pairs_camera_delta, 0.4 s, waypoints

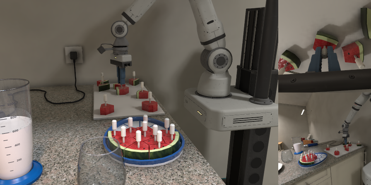R -79 -50 1097, 1 96 27, -55 -22 81, 11. Camera 323, -1 -96 -28

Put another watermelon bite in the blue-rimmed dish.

position x=+0 y=-38 z=-28 rotation rx=+0.0 ry=+0.8 rz=+0.2 grip=-2
